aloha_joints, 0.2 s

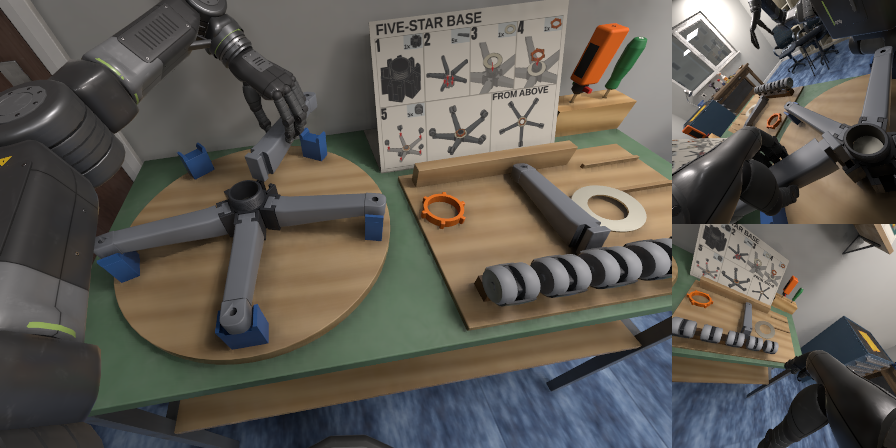R joints 127 88 -61 127 -79 105 -139, 328 -360 255, 0 0 -100, 100 0 0, 96, tips 15 -12 123, 21 106 124, 4 106 125, -13 107 122, -28 104 102. L joints 113 44 -93 45 136 -102 -88, 575 328 144, -1 -10 -100, 13 99 -10, 32, tips 15 -23 125, 21 -69 126, 4 -69 125, -12 -68 122, -27 -68 110. Torso joints 172. Base. Head 22 39. Camera 162 31 430, 60 29 -75, 36 -93 -7
[1.966, 0.763, -1.626, 0.785, 2.373, -1.772, -1.535, 0.33, 0.015, -0.023, 0.125, 0.021, -0.069, 0.126, 0.004, -0.069, 0.125, -0.012, -0.068, 0.122, -0.027, -0.068, 0.110, 2.214, 1.532, -1.064, 2.220, -1.380, 1.829, -2.430, 1.00, 0.015, -0.012, 0.123, 0.021, 0.106, 0.124, 0.004, 0.106, 0.125, -0.013, 0.107, 0.122, -0.028, 0.104, 0.102, 0.172, 0.000, 0.000, 0.000, 0.380, 0.676]

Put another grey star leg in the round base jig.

[1.925, 0.783, -1.617, 0.822, 2.362, -1.734, -1.550, 0.17, 0.015, -0.053, 0.115, 0.021, -0.054, 0.122, 0.005, -0.064, 0.123, -0.012, -0.064, 0.121, -0.027, -0.066, 0.109, 2.214, 1.533, -1.064, 2.220, -1.380, 1.829, -2.430, 1.00, 0.015, -0.012, 0.123, 0.021, 0.106, 0.124, 0.004, 0.106, 0.125, -0.013, 0.107, 0.122, -0.028, 0.104, 0.102, 0.172, 0.000, 0.000, 0.000, 0.379, 0.675]
